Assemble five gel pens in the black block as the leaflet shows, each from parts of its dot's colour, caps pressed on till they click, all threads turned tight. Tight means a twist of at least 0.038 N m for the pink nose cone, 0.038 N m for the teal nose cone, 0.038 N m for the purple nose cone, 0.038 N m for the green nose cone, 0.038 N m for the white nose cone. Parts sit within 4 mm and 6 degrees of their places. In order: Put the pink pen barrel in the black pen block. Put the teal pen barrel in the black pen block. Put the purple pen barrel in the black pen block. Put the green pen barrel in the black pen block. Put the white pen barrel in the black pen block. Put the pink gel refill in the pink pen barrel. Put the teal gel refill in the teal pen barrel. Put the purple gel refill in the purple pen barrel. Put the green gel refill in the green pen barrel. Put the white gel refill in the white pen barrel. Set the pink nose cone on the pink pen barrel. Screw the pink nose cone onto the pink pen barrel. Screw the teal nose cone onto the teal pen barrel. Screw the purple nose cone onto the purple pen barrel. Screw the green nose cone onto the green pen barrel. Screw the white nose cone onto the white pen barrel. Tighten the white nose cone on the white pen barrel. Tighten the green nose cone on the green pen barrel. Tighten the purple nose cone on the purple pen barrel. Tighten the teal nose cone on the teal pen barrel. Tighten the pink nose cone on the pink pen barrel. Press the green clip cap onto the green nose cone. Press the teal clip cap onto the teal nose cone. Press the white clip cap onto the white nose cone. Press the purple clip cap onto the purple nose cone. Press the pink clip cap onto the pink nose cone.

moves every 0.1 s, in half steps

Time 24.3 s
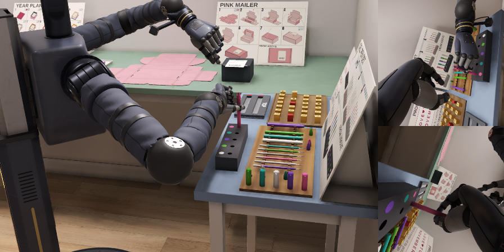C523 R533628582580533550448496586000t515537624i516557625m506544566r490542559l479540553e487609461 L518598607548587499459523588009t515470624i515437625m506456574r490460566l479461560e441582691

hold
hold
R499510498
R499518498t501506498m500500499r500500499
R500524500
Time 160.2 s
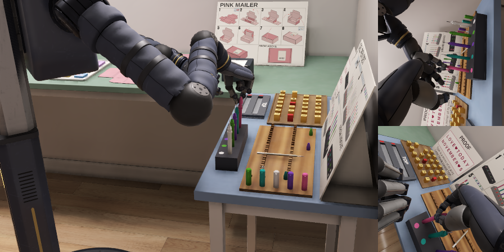C523 R534622582505600504595493531000t516542623i517553624m507545562r490543556l478541551e498592493 L519622602576564498471537588009t515470624i515437625m506456574r490460566l479461560e426589686

R501500502499598498500t499499501i500502502m500499512r500497510l501498508
R501500502497580499500t500501501i500501502e506536595
R499498503498550501500t500497501i499504501e510510560
R497498510500524500500t500505499i500496499m500500502r500500502e548452522
R498500501500520500500t501511496i501490496m500500497r500500497l500500498e576402499
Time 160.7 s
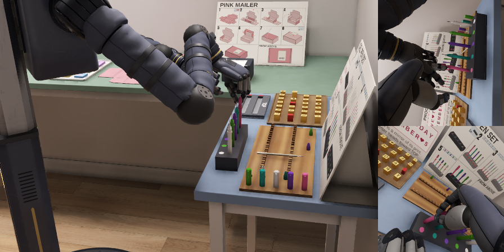C523 R533622583507600501596494473000t515541624i516554625m507544574r490540565l479539559e503596512 L519622602577564498471537588009t515470624i515437625m506456574r490460566l479461560e426589686

R503502490498520501500t501513495i502487495e556420497
R502500493m500500497r500500497l501500497e522466501
Rm500500497r500500497l501501498
Rm500500497l501501498
R499500498500500500500m500500497r500500497l500500498
